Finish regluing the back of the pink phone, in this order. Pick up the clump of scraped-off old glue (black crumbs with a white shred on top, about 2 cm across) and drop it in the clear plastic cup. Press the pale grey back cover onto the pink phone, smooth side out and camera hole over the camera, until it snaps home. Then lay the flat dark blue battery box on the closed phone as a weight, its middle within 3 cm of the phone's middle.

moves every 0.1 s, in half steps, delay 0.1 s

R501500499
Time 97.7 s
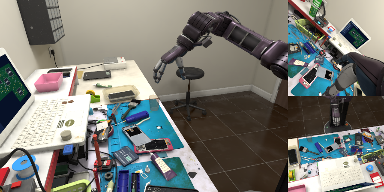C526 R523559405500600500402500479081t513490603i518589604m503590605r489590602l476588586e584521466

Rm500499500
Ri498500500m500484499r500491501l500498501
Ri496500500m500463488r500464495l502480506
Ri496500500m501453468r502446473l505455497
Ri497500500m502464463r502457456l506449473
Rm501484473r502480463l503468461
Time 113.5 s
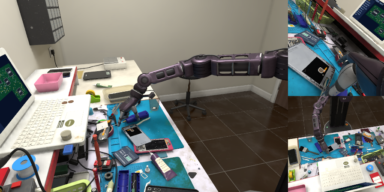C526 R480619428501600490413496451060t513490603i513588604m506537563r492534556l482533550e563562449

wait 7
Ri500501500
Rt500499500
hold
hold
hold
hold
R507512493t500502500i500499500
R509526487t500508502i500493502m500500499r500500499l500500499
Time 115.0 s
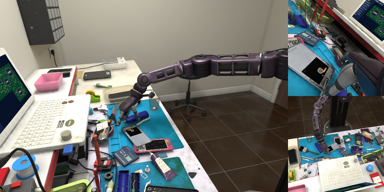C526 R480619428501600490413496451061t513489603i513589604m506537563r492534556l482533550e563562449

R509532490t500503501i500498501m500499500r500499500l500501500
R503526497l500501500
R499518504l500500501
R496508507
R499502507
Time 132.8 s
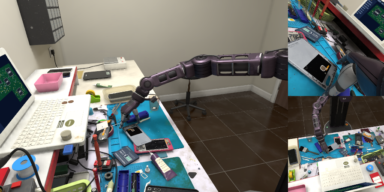C526 R480622428497600494412495452057t512491604i513584605m506537562r492533556l482533550e565563451

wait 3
R500504500497500495500
R500510500494500492500
R501514499494500495500
R501512499
hold
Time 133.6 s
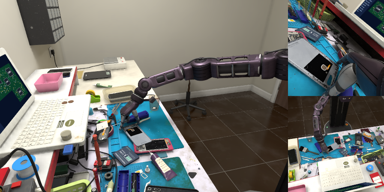C526 R480625428501600490412496452057t512491604i513584605m506537562r492533556l482533550e563565448

hold
hold
R503498500501500499500
Rt500506501i500497500
Rt500508502r500501499l501500499
R503498497t500505501i500499500r500501500l501500500
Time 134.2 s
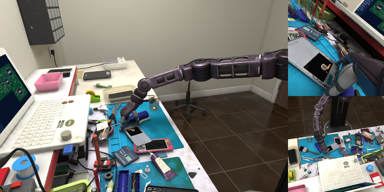C526 R480625428502600491412497452052t512494604i513581606m506537562r492533555l482533550e563566447

Rt500505501
Rt500506501i500499500m500500498r500500498l500500499
Rm500500497l500500498
hold
Rm500500497r500500498l500500498
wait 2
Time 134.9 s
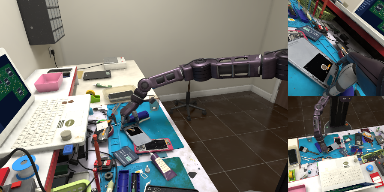C526 R480625428502600491412497452051t512495604i513580606m506537557r492534552l482533547e563566447

hold
R503498500499500501500
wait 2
R501496499
hold
R501494499
R503492497
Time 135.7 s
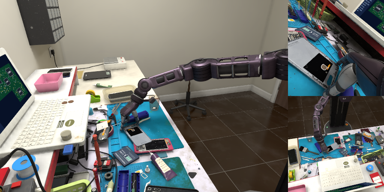C526 R480625428501600490412496452051t512495604i513580606m506537557r492534552l482533547e563566447

R504490498
R503492500
R503494500
hold
hold
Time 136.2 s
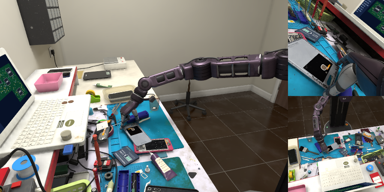C526 R480624428501600490412496452051t512495604i513580606m506537557r492534552l482533547e564565448

hold
R501502499503500497500
R501504499504500496500
R501506496504500496500
R503504497
R504502498500500500500
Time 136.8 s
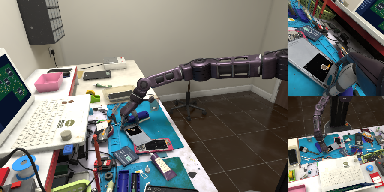C526 R480625428504600492412500452051t512495604i513580606m506537557r492534552l482533547e563565446

R503500500497500503500t502505501r500501499l500501499
R503502500
R504502498499500504500e502498507
Rt500505501
R503500497499500501500
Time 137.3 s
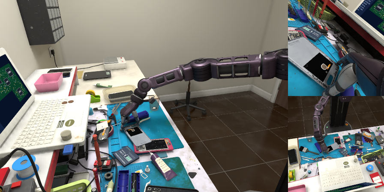C526 R480625428501600491412497452051t514495604i513580606m506537557r492535551l482534546e563565447

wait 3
Rt499505501
R501498499
R501496499
hold
R504496498
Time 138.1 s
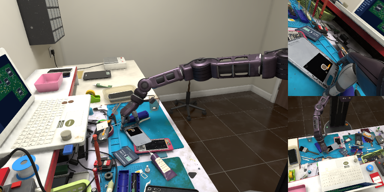C526 R480625428501600490412497452051t513494604i513580606m506537557r492535551l482534546e563565447

R503494500
R503490500
R501488499
R501488499
R503488500
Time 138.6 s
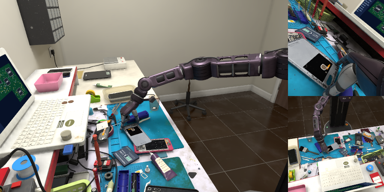C526 R480624428501600490412497452051t513495604i513580606m506537557r492535551l482534546e563564447

hold
hold
hold
R504502498
R506508500
R506510500
